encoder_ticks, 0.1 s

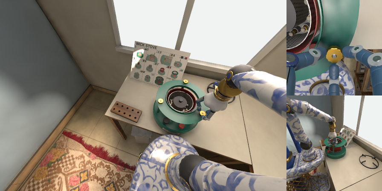R joints 127 19 129 130 -17 63 133, 350 -39 1016, -1 -1 -100, -52 -85 1, 29, tips 0 -22 146, 20 11 147, -19 11 147. Torso joints 499. Base. Camera 35 174 1514, 53 18 -83, 32 -95 -1
3494,2263,3518,3523,1858,2768,3561,29,0,-22,146,20,11,147,-19,11,147,499,0,0,2048

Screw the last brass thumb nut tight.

3424,2295,3476,3524,1819,2782,3295,34,0,-24,146,22,12,147,-21,12,147,499,0,0,2048
